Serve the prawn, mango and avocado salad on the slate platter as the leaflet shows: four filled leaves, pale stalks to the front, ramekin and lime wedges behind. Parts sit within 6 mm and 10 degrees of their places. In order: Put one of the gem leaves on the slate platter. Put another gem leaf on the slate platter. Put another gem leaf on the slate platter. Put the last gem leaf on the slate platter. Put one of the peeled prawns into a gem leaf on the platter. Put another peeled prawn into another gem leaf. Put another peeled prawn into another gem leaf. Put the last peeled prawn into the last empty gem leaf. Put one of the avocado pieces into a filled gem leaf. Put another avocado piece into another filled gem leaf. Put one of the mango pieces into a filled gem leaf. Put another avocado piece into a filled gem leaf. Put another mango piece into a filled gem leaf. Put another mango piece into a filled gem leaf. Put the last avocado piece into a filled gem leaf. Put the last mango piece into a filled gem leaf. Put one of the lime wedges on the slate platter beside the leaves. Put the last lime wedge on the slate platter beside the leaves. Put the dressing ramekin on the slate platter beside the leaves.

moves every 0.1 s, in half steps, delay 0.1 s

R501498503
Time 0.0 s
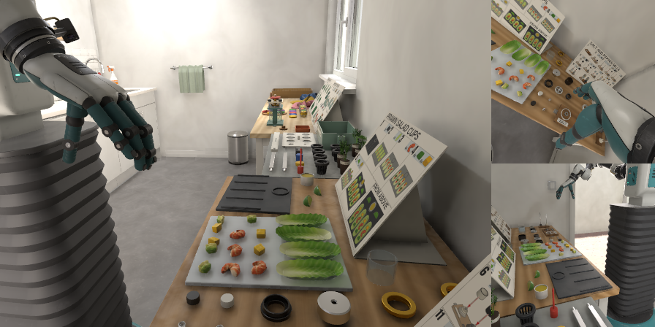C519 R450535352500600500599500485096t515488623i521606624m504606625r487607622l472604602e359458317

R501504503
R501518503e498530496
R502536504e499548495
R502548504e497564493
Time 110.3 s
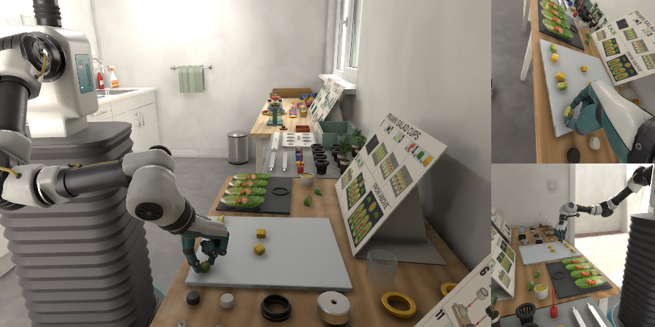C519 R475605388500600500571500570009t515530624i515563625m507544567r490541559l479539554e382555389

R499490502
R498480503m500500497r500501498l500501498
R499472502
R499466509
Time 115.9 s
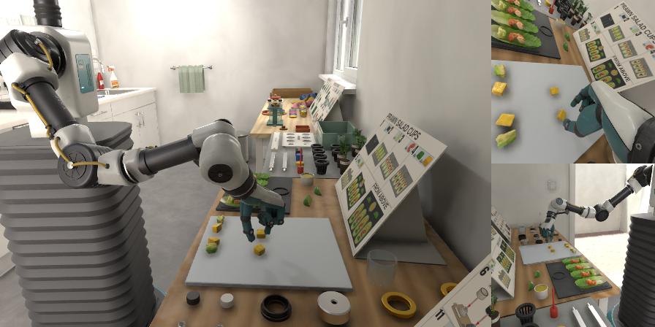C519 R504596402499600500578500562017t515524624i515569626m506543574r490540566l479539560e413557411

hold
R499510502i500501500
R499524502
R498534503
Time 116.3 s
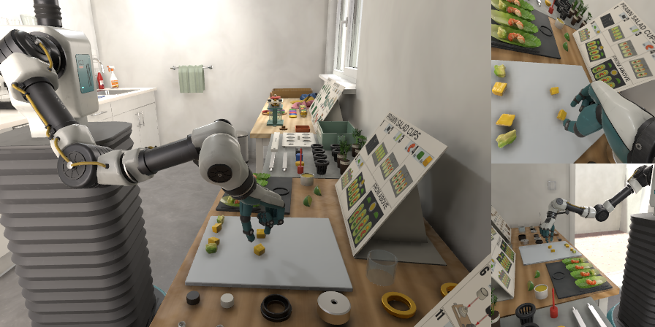C519 R504597402499600500578501562017t515524624i515570626m506543574r490540566l479539560e413557412

R498534503
R497526501
R497516501
hold
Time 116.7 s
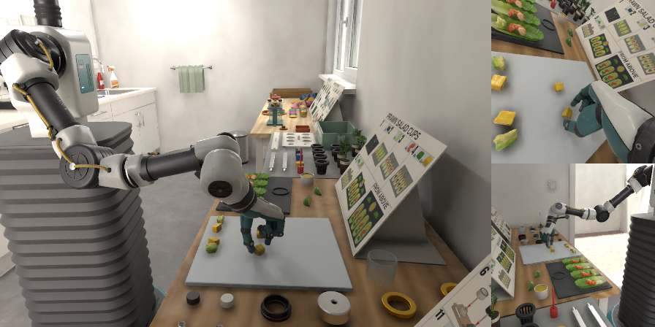C519 R504604402499600500578501562018t515524624i515570626m506543574r490540566l479539560e413558413

hold
hold
hold
Rt500505500i500494500
hold
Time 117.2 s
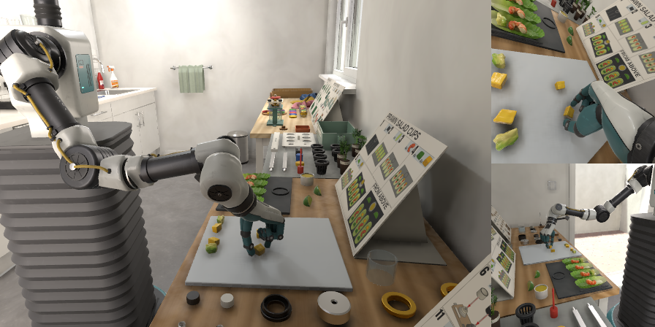C519 R504605402499600500578501562018t515524624i515570626m506543574r490540566l479539560e413558413

Rt499505500i500493500
Rt500505500i501493500
Ri501493500
Rt500501499i500497499
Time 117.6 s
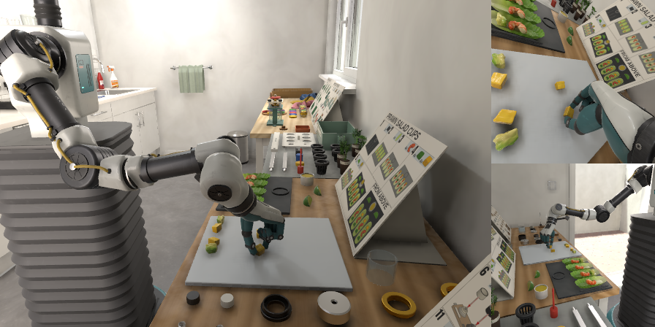C519 R504605402499600500578500562009t515530625i515563626m506543574r490540566l479539560e413558413

Rt501506498i501493497m500500499r500500499l500500499
Rt501511497i501490496m500500497r500500497l500500497
Rt501512497i502489497
Rt501512497m500500497r500500497
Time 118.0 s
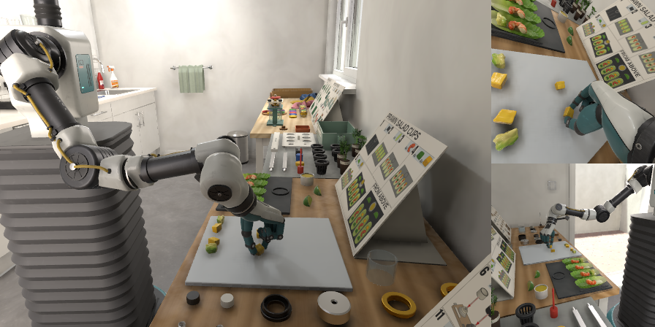C519 R504605402499600500578501562007t515530624i515561625m506543572r490540564l479540557e413558413

Rm500500497r500500497l501501498
Rm500500497r500500497l501501498
Rm500500497r500500497l501501498
Ri501489496m500500497r500500497l500500498
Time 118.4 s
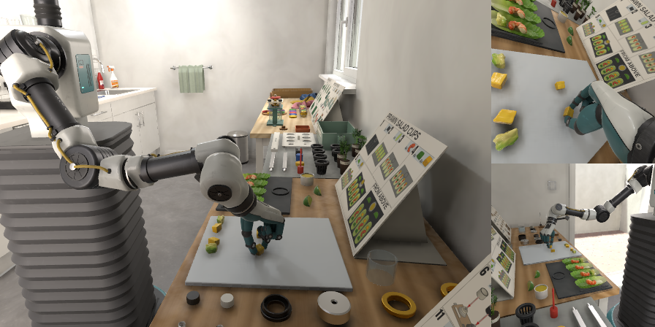C519 R504605402499600500578501562007t515531624i516561626m506544568r491540560l479540555e413558413

R499492502
R498484503m500500497r500501498l500500498
R499476502
R497470501
